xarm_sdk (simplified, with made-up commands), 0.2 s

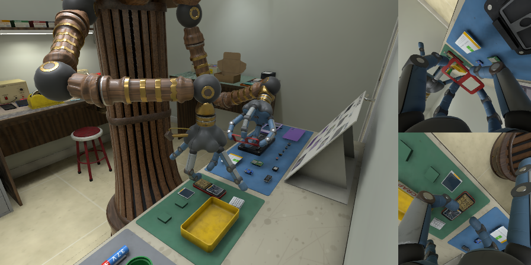R 674 -8 48, 0 -1 -100, -39 92 -1, 40, tips 0 -30 163, 142 0 162, 0 30 163, -143 0 160. L 617 213 100, 38 -73 -57, -19 54 -82, 41, tips 0 29 177, 62 0 178, 0 -31 178, -61 0 178. Camera 1220 -337 484, -79 45 -41, 49 87 1
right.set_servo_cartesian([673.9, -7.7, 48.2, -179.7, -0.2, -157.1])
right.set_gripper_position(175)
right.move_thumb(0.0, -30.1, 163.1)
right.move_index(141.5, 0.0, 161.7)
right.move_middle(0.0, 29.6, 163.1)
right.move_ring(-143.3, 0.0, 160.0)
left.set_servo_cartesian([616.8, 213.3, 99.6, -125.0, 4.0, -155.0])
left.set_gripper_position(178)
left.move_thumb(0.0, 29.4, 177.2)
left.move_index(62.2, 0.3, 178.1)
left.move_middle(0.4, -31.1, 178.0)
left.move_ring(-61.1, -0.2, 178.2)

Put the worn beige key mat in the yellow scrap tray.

right.set_servo_cartesian([674.3, -7.8, 45.8, -179.8, -0.1, -157.1])
right.set_gripper_position(173)
right.move_index(145.5, 0.0, 157.7)
right.move_middle(0.0, 29.9, 163.3)
right.move_ring(-146.5, 0.0, 156.8)
left.set_servo_cartesian([616.1, 214.5, 99.1, -124.9, 3.9, -155.1])
left.set_gripper_position(112)
left.move_thumb(0.0, 0.3, 160.2)
left.move_index(9.1, -0.1, 156.1)
left.move_middle(0.0, 13.9, 146.0)
left.move_ring(-8.0, 0.3, 155.9)
